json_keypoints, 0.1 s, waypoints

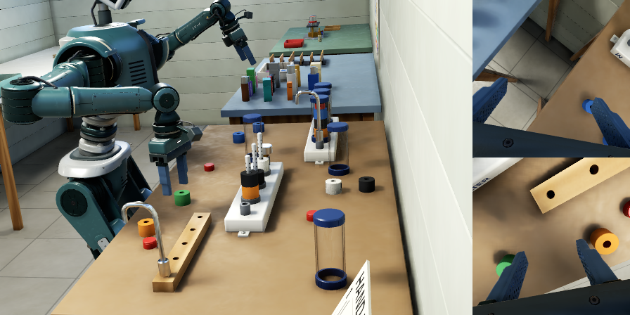R 317 -411 91, 2 1 -100, -26 -97 -1, 64. L 345 504 234, 37 18 -91, 44 -90 0, 110. Base. Camera 753 -1750 588, -20 93 -30, 98 18 -8
{"right": {"points": [315.1, -412.1, 211.4, 327.8, -370.1, 92.0, 306.1, -451.7, 90.9]}, "left": {"points": [300.5, 481.9, 343.1, 373.6, 445.3, 233.8, 316.8, 562.2, 234.0]}, "base": [0.0, 0.0, 0.000]}

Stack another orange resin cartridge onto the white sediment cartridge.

{"right": {"points": [282.2, -449.3, 200.4, 294.8, -405.5, 80.8, 271.4, -491.7, 80.1]}, "left": {"points": [300.4, 481.9, 342.7, 373.6, 445.1, 233.5, 317.3, 562.3, 233.7]}, "base": [0.2, 0.3, 0.000]}
